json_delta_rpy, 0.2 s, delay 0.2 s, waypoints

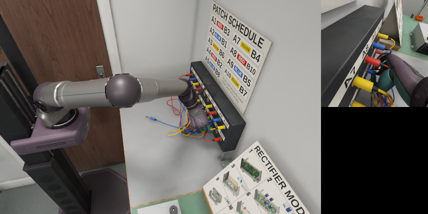R 692 -82 120, 47 15 -87, 2 -99 -16, 6, tips 17 31 107, 18 62 108, 7 43 72, -10 40 62, -21 39 58. Base. Camera 346 -642 836, 15 71 -69, 98 -22 -1

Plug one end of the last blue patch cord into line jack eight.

{"arm": {"position": {"x": -82.4, "y": -2.1, "z": 40.0}, "rotation": {"roll": -0.1, "pitch": 0.4, "yaw": 0.1}, "grip": 0.09, "thumb": {"thumb_x": 0.4, "thumb_y": -0.9, "thumb_z": -0.6}, "index": {"index_x": -0.6, "index_y": 2.1, "index_z": -0.2}, "middle": {"middle_x": 0.0, "middle_y": 0.4, "middle_z": 2.6}, "ring": {"ring_x": 0.0, "ring_y": 0.0, "ring_z": 3.4}, "little": {"little_x": 0.3, "little_y": 0.3, "little_z": 1.2}}, "base": {"forward": -0.4, "left": 0.0, "turn_left": 0.0}}
